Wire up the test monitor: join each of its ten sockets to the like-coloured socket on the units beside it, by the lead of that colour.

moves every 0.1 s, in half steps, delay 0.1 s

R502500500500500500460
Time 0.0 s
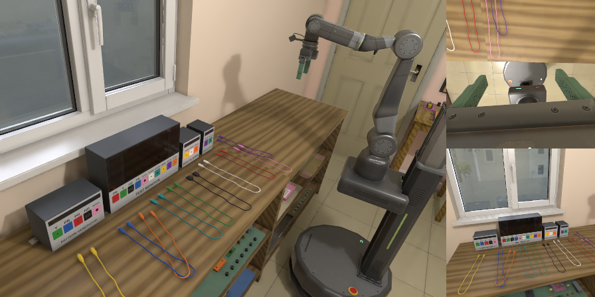C531 R606607607500600500546500589110e688551565

R508510499503500507460
R518526497510498519460
R526532495513498526500
R526532497516498530460
R524530498516498532460
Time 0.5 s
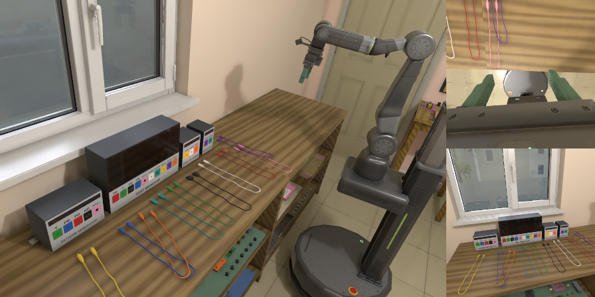C531 R610612607486599507546500589076e698550562

R522530496516498532460
R522532498516498530460
R524536498513496528475
R518528497510498521500
R508512499
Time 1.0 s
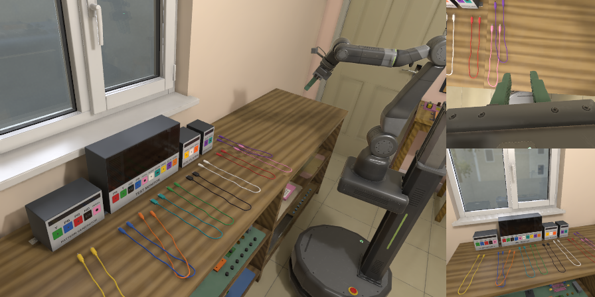C531 R616621606459589519543500590030e720551556

R500502500500500502500
hold
hold
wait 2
B500504500
B501510499
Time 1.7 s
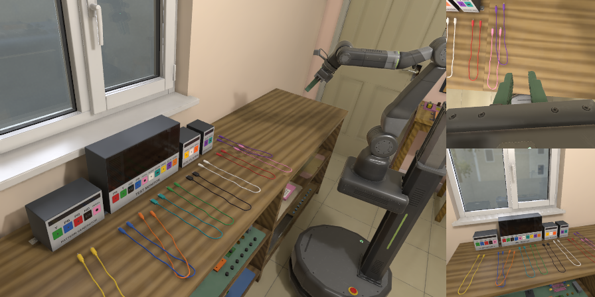C531 R616622606457588520543500590024e723552555

B502517498
B503524498
B503530498
B504536497
B505542496
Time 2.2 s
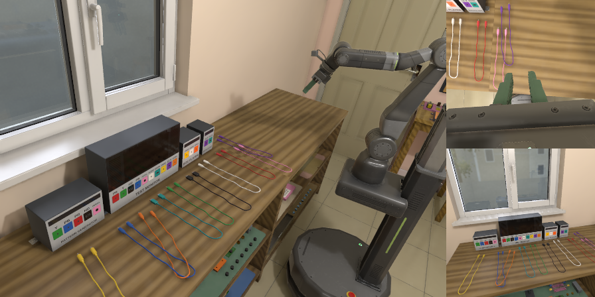C531 R611622598458588520544500590024e717552547

B506547495
B506552495
B506556495
B507560495
B507564494
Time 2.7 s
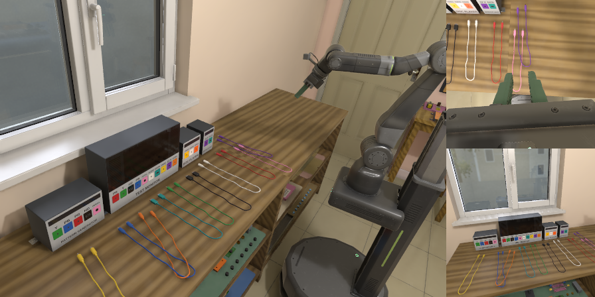C531 R597622578458588521545500589024e702552525

B508567494
B508569494
B508570494
B508572494
B508572493
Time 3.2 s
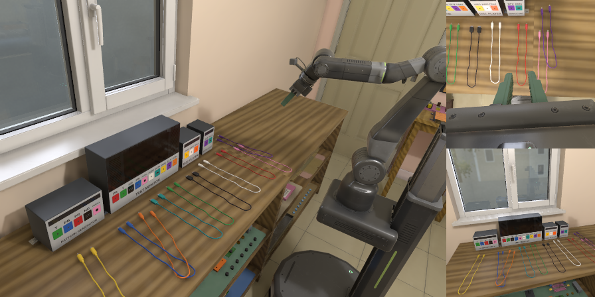C531 R576622550458588522547500588024e680552495

B508572493
B508571494
B508570494
B508568494
B508566494
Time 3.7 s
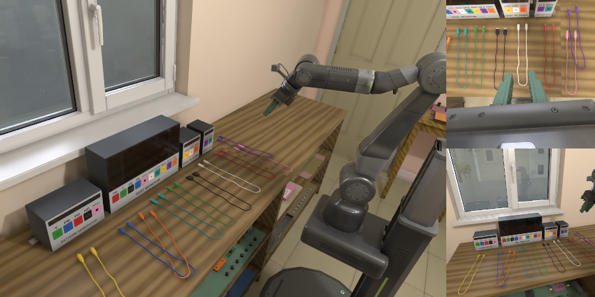C531 R554622521459588523549500587024e657552463

B507562494
B507558495
B506554495
B506549496
B505544496
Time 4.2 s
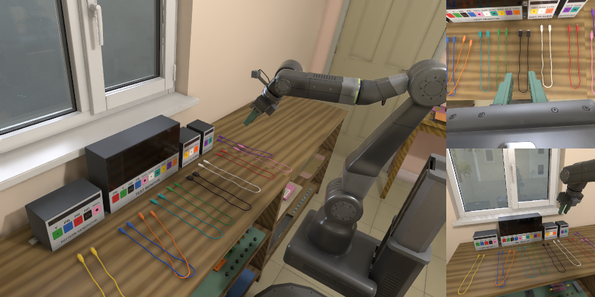C531 R536622499460588524551500586024e636552437

B504539497
B503533497
B503526497
B503520498
B502514499
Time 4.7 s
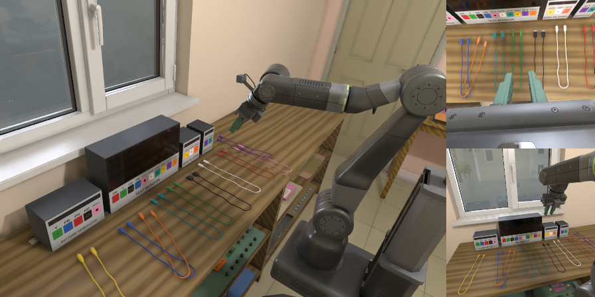C531 R522622482460588525552500585024e623552421

B500507500
hold
hold
hold
hold
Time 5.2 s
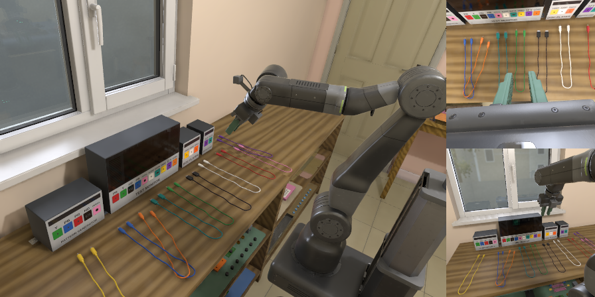C531 R520622480460588525553500585024e621552418

hold
R500504500
R500512500e500512500
R500526500e500528500
R500538500e500540500
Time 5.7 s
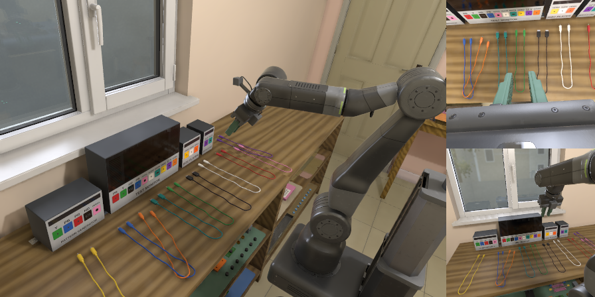C531 R520624480460588525553500585024e621553418

R500546500e500542500
R500552500e498542501
R500546500e498542501
R500544500e500542500
R500542500e500542500
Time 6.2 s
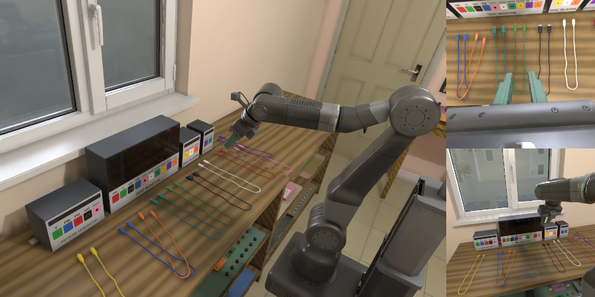C531 R520637480460588525553500585024e620564418

R500542500e500542500
R498540501e500542500
R500540500e500542500
R500538500e500542500
R500540500e500542500
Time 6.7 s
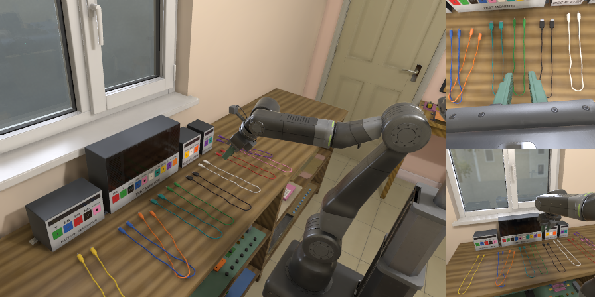C531 R520649480460588525553500585024e620575418

R500540500e500542500
R500540500e500542500
R500540500e500542500
R500536500e500542500
R500526500e502540499
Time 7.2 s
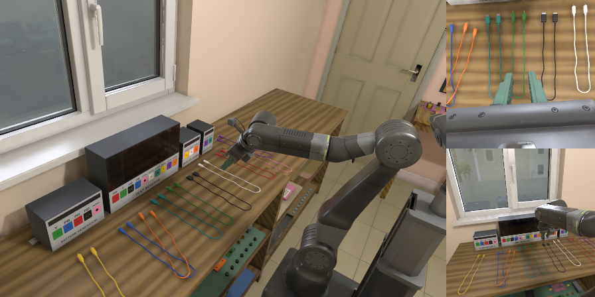C531 R520660480460588525553500585024e620587418

R500512500
hold
hold
hold
hold
R490502472499500498500
